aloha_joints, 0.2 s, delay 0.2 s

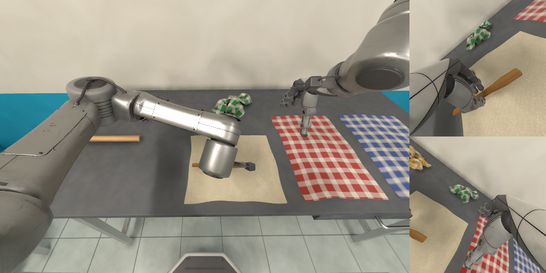R joints 55 74 -23 130 -108 97 -120, 483 -250 1081, 0 0 -100, 100 0 0, 104, tips 9 -10 133, 25 112 135, 7 113 135, -11 113 131. L joints 80 25 -80 119 -138 99 -72, 462 -48 871, 4 0 -100, -100 0 -4, 14, tips 16 -36 134, 25 -66 135, 7 -67 136, -11 -64 131. Torso joints 690. Base. Head 0 48. Camera 134 -2 1386, 67 0 -75, 0 -100 0
[1.391, 0.432, -1.398, 2.074, -2.412, 1.725, -1.260, 0.13, 0.016, -0.036, 0.134, 0.025, -0.066, 0.135, 0.007, -0.067, 0.136, -0.011, -0.064, 0.131, 0.958, 1.293, -0.399, 2.276, -1.879, 1.699, -2.091, 1.00, 0.009, -0.010, 0.133, 0.025, 0.112, 0.135, 0.007, 0.113, 0.135, -0.011, 0.113, 0.131, 0.690, 0.000, 0.000, 0.000, 0.001, 0.838]

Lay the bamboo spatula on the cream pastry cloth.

[1.448, 0.281, -1.506, 1.987, -2.403, 1.701, -1.129, 0.00, 0.016, -0.043, 0.132, 0.024, -0.062, 0.134, 0.006, -0.062, 0.134, -0.011, -0.063, 0.130, 0.959, 1.293, -0.399, 2.276, -1.878, 1.699, -2.090, 1.00, 0.009, -0.010, 0.133, 0.025, 0.112, 0.135, 0.007, 0.113, 0.135, -0.011, 0.113, 0.131, 0.689, 0.000, 0.000, 0.000, -0.001, 0.837]
